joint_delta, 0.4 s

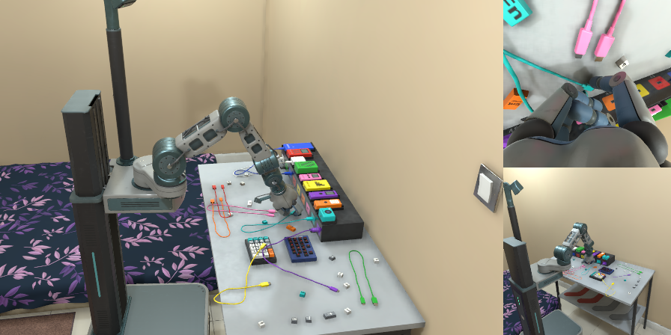R joints 60 -66 49 109 -20 -3 -36, 594 19 18, 37 38 -85, 59 61 53, 0, tips 0 21 128, 20 0 157, 0 -19 96, -20 0 157. Torso joints 589. Base. Camera 322 -1707 1115, 6 89 -46, 100 -6 2

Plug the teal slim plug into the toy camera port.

R496501501496502501504500t500506493i503500500m500495502r514500496 B500500500
